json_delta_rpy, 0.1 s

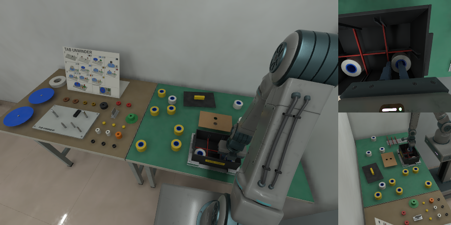R 358 -59 850, 1 0 -100, -6 -100 0, 20. Base. Camera 0 163 1571, 64 11 -76, 17 -99 0

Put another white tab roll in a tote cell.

{"arm": {"position": {"x": 0.6, "y": -0.2, "z": -0.2}, "rotation": {"roll": 0.5, "pitch": 0.0, "yaw": 0.0}, "grip": 0.27}}
